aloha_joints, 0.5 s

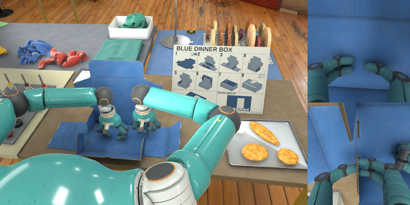R joints 81 51 -65 105 69 -86 -19, 499 -126 34, 18 0 -98, 1 100 0, 0, tips 0 -10 128, 12 5 131, -12 5 130. L joints 92 34 -79 88 82 -79 -19, 482 13 -1, 1 -3 -100, 4 100 -3, 22, tips 0 20 126, 12 -19 128, -12 -19 128. Torso joints 449. Base. Camera -206 -256 805, 75 10 -65, 9 -99 -5
[1.614, 0.592, -1.379, 1.531, 1.423, -1.375, -0.328, 0.17, 0.000, 0.020, 0.126, 0.012, -0.019, 0.128, -0.012, -0.019, 0.128, 1.413, 0.887, -1.127, 1.834, 1.198, -1.506, -0.331, 0.00, 0.000, -0.010, 0.128, 0.012, 0.005, 0.131, -0.012, 0.005, 0.130, 0.449, 0.000, 0.000, 0.000]

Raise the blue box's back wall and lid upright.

[1.673, 0.711, -1.319, 1.650, 1.515, -1.492, -0.300, 0.24, 0.000, 0.024, 0.130, 0.012, -0.023, 0.131, -0.012, -0.023, 0.131, 1.408, 0.879, -1.133, 1.819, 1.196, -1.501, -0.340, 0.00, 0.000, 0.000, 0.123, 0.012, -0.004, 0.125, -0.012, -0.003, 0.127, 0.449, 0.000, 0.000, 0.000]
